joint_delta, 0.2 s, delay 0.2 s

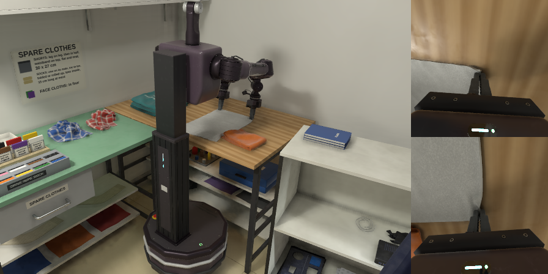R joints 82 5 -110 49 -73 12 46, 557 -70 820, -12 1 -99, 99 0 -12, 4. L joints 84 18 -114 54 -74 17 37, 551 184 818, -19 -1 -98, 98 0 -19, 3. Torso joints 752. Base. Camera -1222 -1140 1661, 70 57 -43, 64 -77 2

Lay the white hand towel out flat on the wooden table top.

R540551502611508498553502 L530592540655514438560499 T497 B500500500
